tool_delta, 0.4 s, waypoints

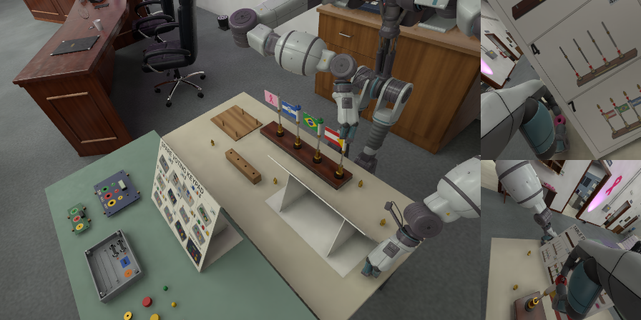R 286 754 761, -1 100 -3, -14 -3 -99, 9, tips 25 36 133, 26 76 135, 9 56 81. L 324 1018 374, -1 100 0, 80 1 60, 10, tips 25 -36 133, 26 -77 135, 9 -55 81. Base. Camera 1017, -10 73 68, 99 14 0

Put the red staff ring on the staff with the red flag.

R500500505500500500496t500502499i500497499m500500500 L500500500500500500490t501496499i501504499m500500500 B500500500
